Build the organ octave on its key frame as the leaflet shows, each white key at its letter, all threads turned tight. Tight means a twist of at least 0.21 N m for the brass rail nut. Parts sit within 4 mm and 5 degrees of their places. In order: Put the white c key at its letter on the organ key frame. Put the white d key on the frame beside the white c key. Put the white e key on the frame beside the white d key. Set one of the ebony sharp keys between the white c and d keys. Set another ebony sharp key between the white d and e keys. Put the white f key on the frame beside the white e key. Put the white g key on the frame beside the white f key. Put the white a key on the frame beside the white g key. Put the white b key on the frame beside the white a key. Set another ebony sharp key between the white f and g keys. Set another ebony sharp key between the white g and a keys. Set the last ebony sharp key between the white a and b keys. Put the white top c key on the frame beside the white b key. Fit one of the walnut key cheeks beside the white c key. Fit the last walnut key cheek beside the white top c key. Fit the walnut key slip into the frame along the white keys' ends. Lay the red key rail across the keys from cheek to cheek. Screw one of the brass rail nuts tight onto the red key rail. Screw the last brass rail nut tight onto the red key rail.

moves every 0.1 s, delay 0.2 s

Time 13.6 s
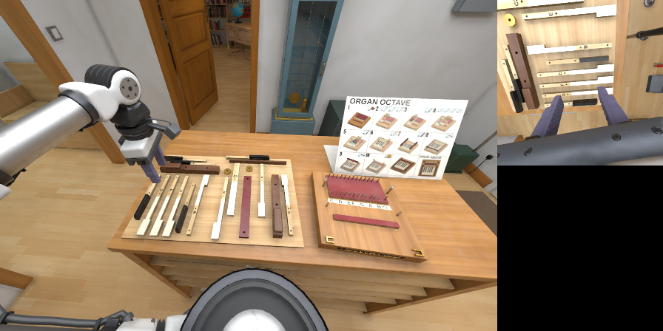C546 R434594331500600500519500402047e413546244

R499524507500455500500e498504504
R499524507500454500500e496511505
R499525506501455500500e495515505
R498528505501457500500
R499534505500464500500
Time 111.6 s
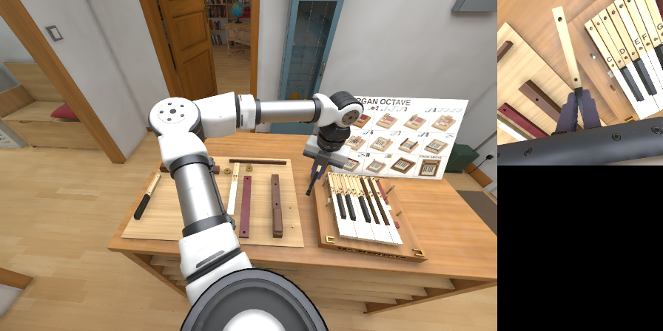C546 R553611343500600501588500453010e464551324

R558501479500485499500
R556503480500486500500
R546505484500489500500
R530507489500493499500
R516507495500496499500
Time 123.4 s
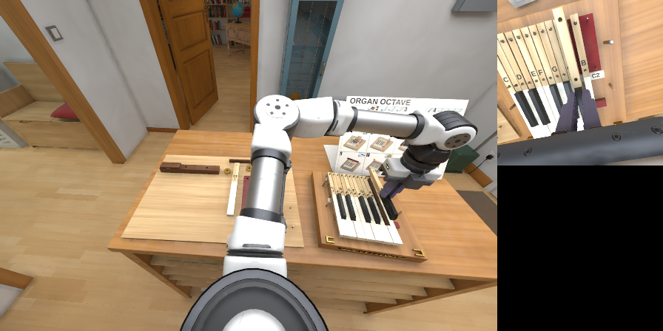C546 R600615328500600501599500487009e509554330

hold
R500506499500501500500
R500512499
R500513499
R500511500
R500510500
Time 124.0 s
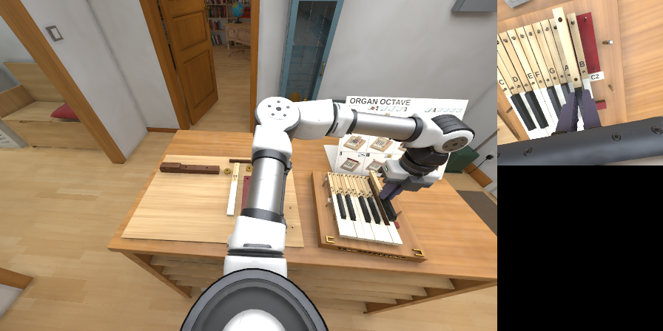C546 R600617328500600501599500486009e509555331

R500510500
R500510500
R500511500
hold
R500503500
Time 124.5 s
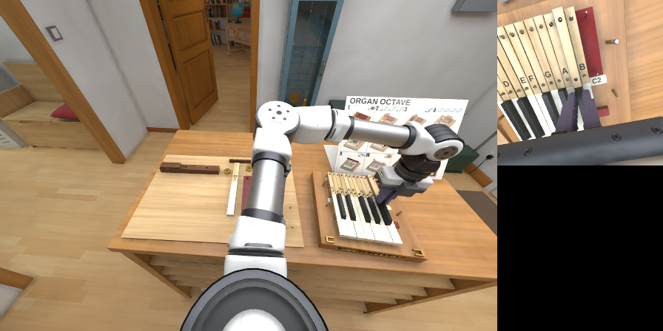C546 R600623328500600501599500486009e510558331

hold
hold
R500500500500500500510
R500500500500500500507
hold
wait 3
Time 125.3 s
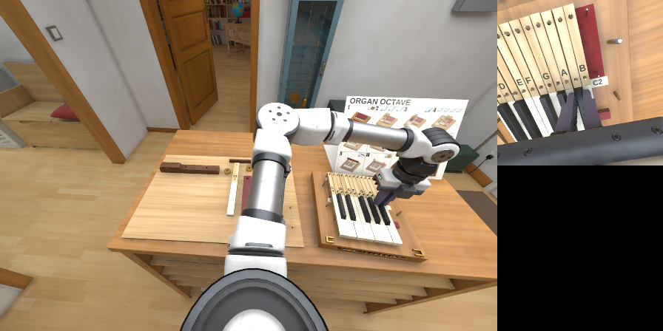C546 R600625328500600501599500486018e510559331

R500494500
R500483500
R493476502500500500515
R482476505
R467482508500499500500
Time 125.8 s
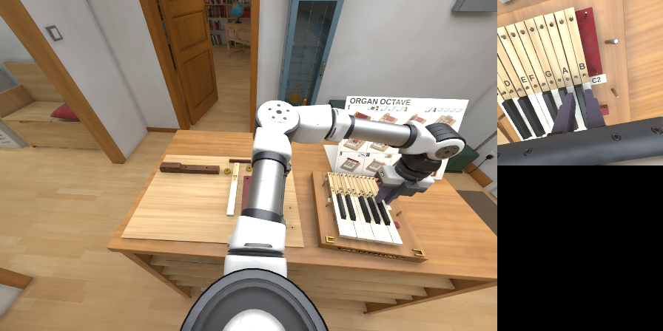C546 R600620327500600501599500486016e510557331

R452490511
R442496514500498500500e442499499
R438499515
R437500515
R437500515500499500500
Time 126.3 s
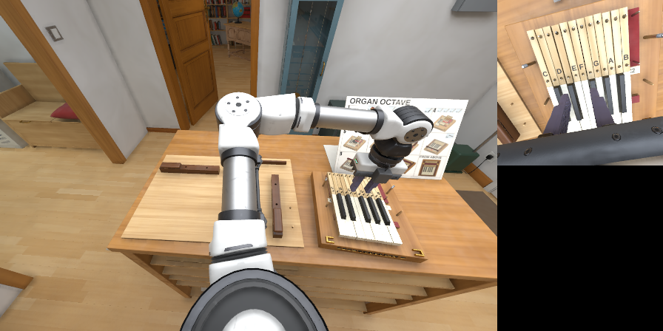C546 R578614333501600501599499488031e490553331

R437500514500498500500
R437500514500498501500
R438500515499498501500
R438500515
R438500515500498500500e452509470
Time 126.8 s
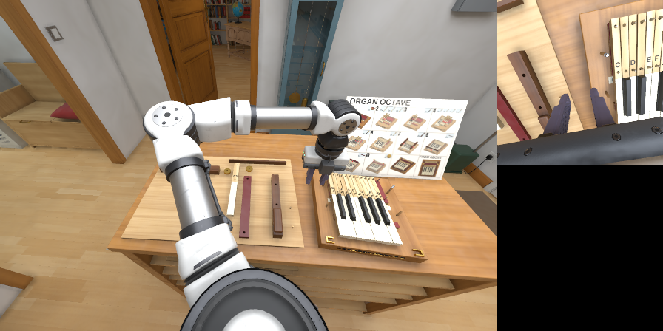C546 R545614340501600501600499490031e459553322

R437500515
R437500515500498501500
R438500515
R439501515500498501500
R439503514
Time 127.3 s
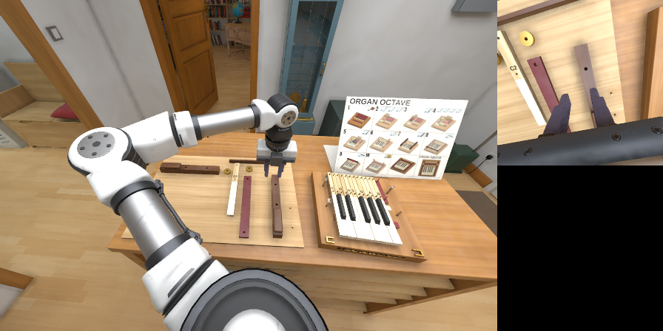C546 R512614348501600501600500494031e434557306

R444509513
R453519511500499500500
R468525508
R483526504
R494520502
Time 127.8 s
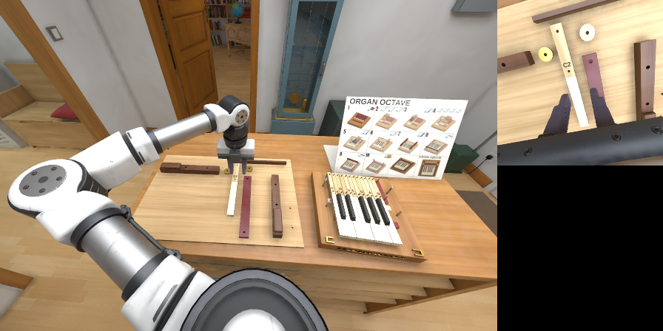C546 R484620355501600501600499496031e421562290

R498510501
hold
R500500500
hold
R501506499
R501516499e499511501
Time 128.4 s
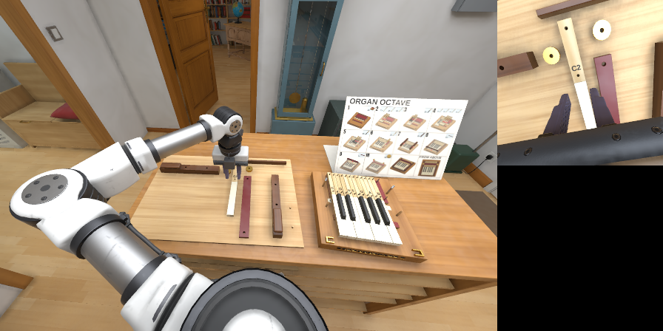C546 R481626356500600501600500496031e419566289

R501523499
R501524499
R501518499500499500469
hold
R500502500500500500500
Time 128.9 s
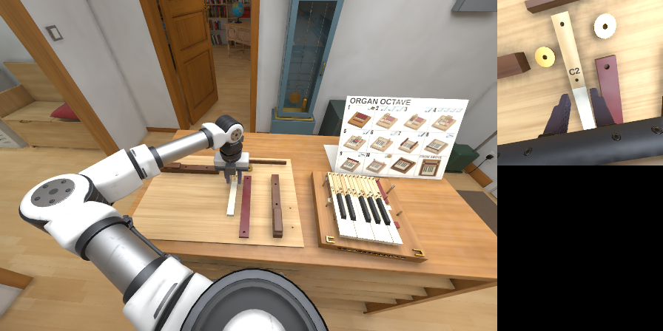C546 R481634355500600501600500496031e419570289

hold
hold
hold
R500494500
R500483500
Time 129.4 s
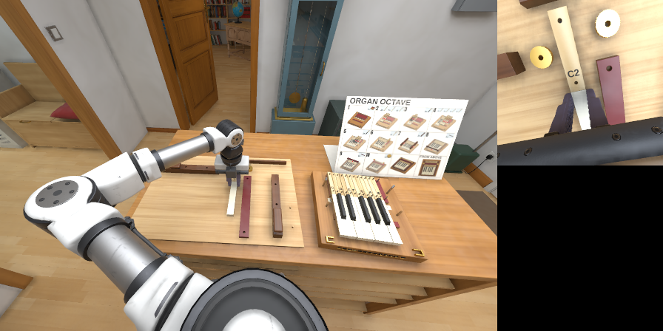C546 R481636355500600501600500496021e419571289

R500472500
R501465500
R508463498
R518463496
R532470493500501500500
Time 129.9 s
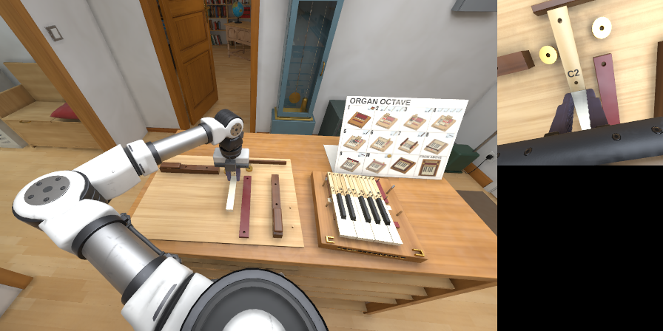C546 R482626355500600501600500496021e419566289

R547481490
R557491488500502500500
R561497487e529493534
R562500486e533497536
R563500486500501500500
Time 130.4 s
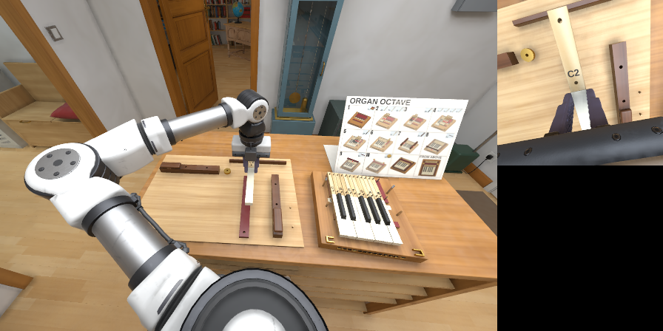C546 R500613351500600501600500495021e427557297

R563500486499502500500
R563500486500502499500
R562500486500502499500
R562500486
R563500486500501500500
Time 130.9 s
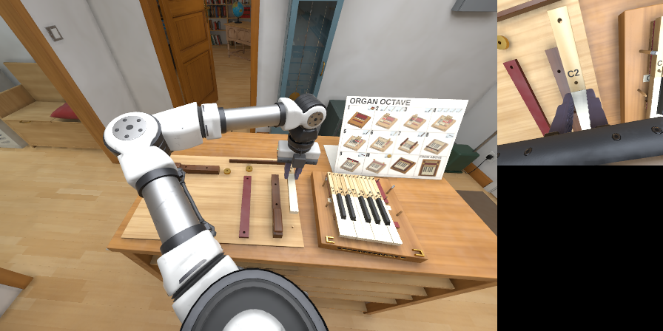C546 R533613344500600501600500492021e447554316

R563500486500501500500
R563500486500502499500
R563500487500502499500
R562500487e560505511
R563500486501501500500
